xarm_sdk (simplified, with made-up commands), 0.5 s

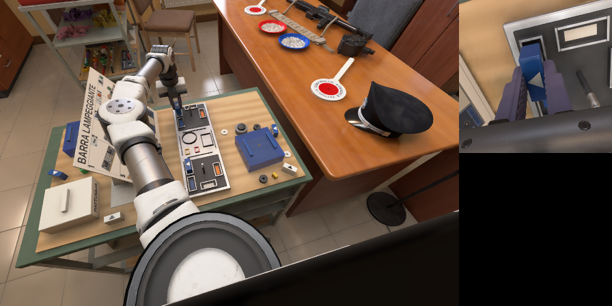R 927 34 79, 0 0 -100, 0 -100 0, 19. Base. Camera 239 -19 669, 54 -15 -83, -26 -97 0
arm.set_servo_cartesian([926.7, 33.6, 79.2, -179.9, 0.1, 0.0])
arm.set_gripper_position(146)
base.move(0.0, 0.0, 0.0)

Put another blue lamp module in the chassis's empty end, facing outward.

arm.set_servo_cartesian([927.0, 32.7, 74.7, -179.7, 0.3, -0.2])
arm.set_gripper_position(0)
base.move(0.0, 0.1, 0.0)
